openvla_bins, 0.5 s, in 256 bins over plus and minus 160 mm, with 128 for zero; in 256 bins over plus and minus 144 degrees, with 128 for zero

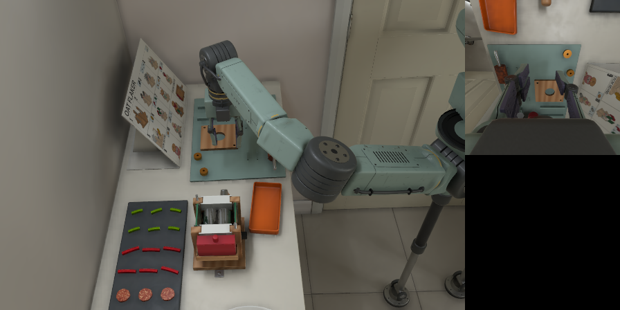R -16 -44 1220, 6 69 73, -100 5 3, 49. Camera 1728, -5 -69 -73

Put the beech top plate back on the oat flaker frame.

135 101 212 128 127 128 104
